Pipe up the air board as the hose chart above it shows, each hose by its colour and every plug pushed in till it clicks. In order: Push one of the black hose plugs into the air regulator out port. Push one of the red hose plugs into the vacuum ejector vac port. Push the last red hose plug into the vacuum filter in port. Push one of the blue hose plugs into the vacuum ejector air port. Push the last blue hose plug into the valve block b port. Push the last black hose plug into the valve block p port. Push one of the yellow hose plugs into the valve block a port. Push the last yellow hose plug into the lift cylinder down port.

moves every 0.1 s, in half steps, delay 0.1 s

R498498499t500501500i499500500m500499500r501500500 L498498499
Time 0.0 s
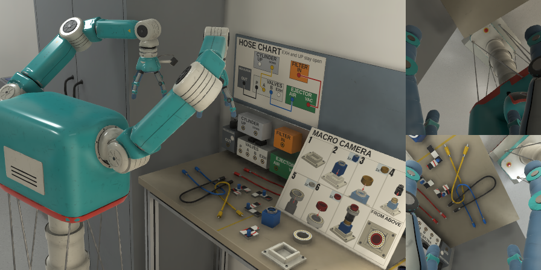C521 R512617604500600500420500560126t500427623i572500623m500572623r428500623e500581534 L457622659500600500580500440126t500573623i573500623m500427623r427500623e390579685

R487500520516492509500t500509500i491500500m500491500r509500500 L490500490
R471502553539478521500t500512500i488500500m500488500r512500500 L478504478
R459496574555470528500t500511500i489500500m500489500r511500500 L465506465
R455484578563472530500t500508499i490500499m500490499r510500499 L457508458
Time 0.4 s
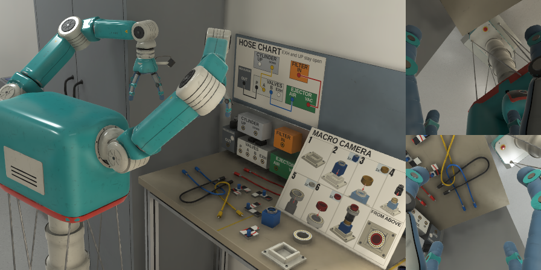C521 R508617612489598518415482550112t500437624i563500624m500563624r437500624e502583533 L454623656500600500580500440126t500573623i573500623m500427623r427500623e389578685

R454466580570476530500t500506500i490500500m500490500r510500500 L453508453
R459450578575480530500t500505500i489500500m500489500r511500500 L452508455
R470432575579488530500t500506500i488500500m500488500r512500500 L449510460
R482414570584496530500t500507500i489500500m500489500r511500500 L443512471
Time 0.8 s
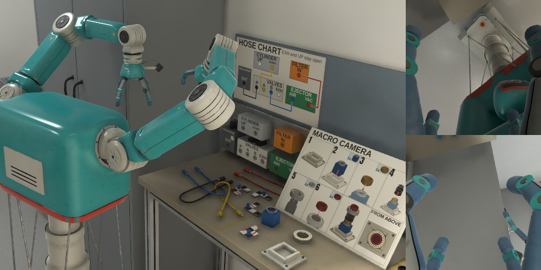C521 R499609630464572559418446516093t500445623i551500623m500551623r449500623e508591530 L444625646500600500580500440126t500573623i573500623m500427623r427500623e385575686

R507398558587510530500t500508500i489500500m500489500r511500500 L439512487
R529388546587522530500t500508500i488500500m500488500r512500500 L439510503e456488521
R555398528577532526500t500508500i488500500m500488500r512500500 L446510516500500500500
R574420511562538525500t500508500i488500500m500488500r512500500 L455508523
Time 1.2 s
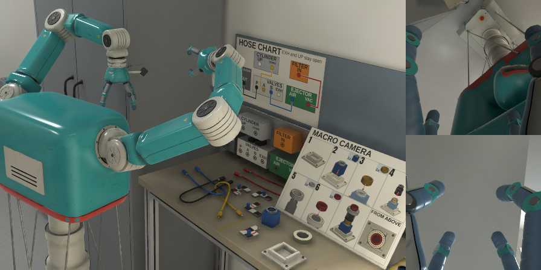C521 R502586643462516591431430483071t500454623i538500624m500539624r462500624e512600526 L431628645500600500580500440126t500573623i573500623m500427623r427500623e377572689

R582434500552542526500t500511500i487500500m500487500r513500500 L460506526
R607454488543554530500t500512500i494500500m500494500r506500500 L458506530
R638476473535568535500t500512500i494500500m500494500r506500500 L451508535
R629500466523564533500t500510499i497500499m500497499r503500499 L458506531
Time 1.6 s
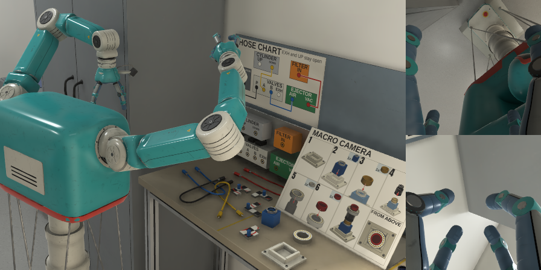C521 R524574642498477597439423480047t500466623i527500624m500527624r473500624e514608523 L422630651500600500580500440126t500573623i573500623m500427623r427500623e368573696

R596526466506548526500t500511497i481500493m500481493r519500493 L469504524
R573538472495538522500t500504500i498500500m500498500r502500500 L475504516
R566538472495534522500t500509497i487500495m500487495r513500495 L476504514
R567548471492536523500t500500502i507500503m500507503r493500503 L474502518e470502509
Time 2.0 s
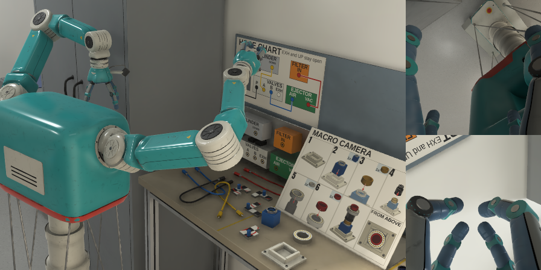C521 R546580635536477590451413497028t500476622i517500621m500517621r483500621e514612519 L415632656500600500580500440126t500573623i573500623m500427623r427500623e360575701

R574590457477544533500t500499501i506500502m500506502r494500502 L465504526
R576632441460548544500 L455508532
R554662432446542548500 L448508535
R524674428438530550500 L447508537
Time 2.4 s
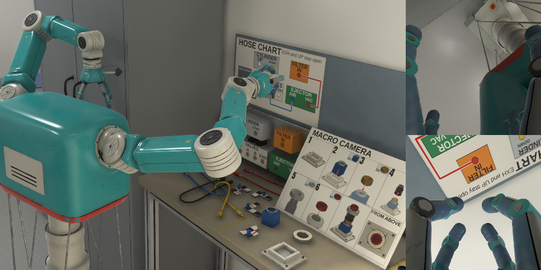C521 R562603625565508576479406528033t500476623i522500623m500522623r478500623e513616516 L407634662500600500580500440126t500573623i573500623m500427623r427500623e351577704

R490670428431516551500e491506484 L446510539
R464656428430504548500e491500488 L447510537502500501500
R443638430434492546500 L452508533
R431620430437484543500 L463506525
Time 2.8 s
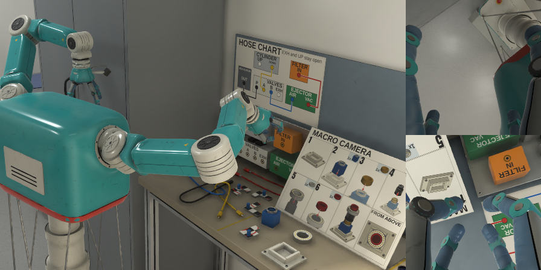C521 R559641609558563551513431571034t500476623i523500623m500523623r477500623e511618512 L396636670500600500580500440126t500573623i573500623m500427623r427500623e337581709

R425598429441478541500 L479502513
R421582429446472541500 L493498505
R422564430449468538500
R429550434456468535500
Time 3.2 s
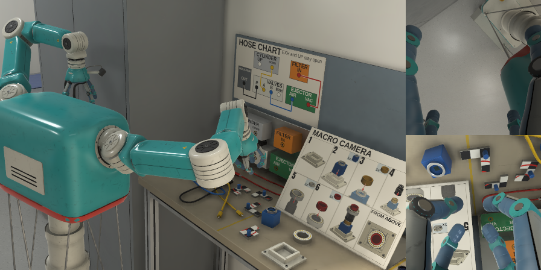C521 R542662593527593525512470595034t500476623i523500623m500523623r477500623e510620510 L392637673500600500580500440126t500573623i573500623m500427623r427500623e330584710

R454526459472478521500
R484506487
hold
hold
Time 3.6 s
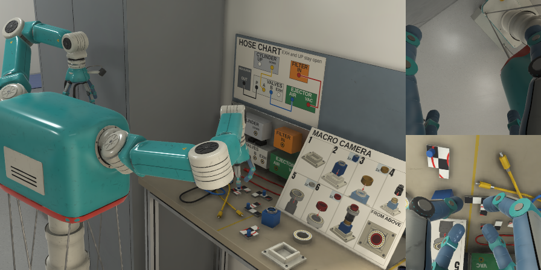C521 R533668586513598512502488599034t500476623i523500623m500523623r477500623e509621509 L392637673500600500580500440126t500573623i573500623m500427623r427500623e331584710

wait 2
R501496498
L498496499
hold
R498496499499500502500
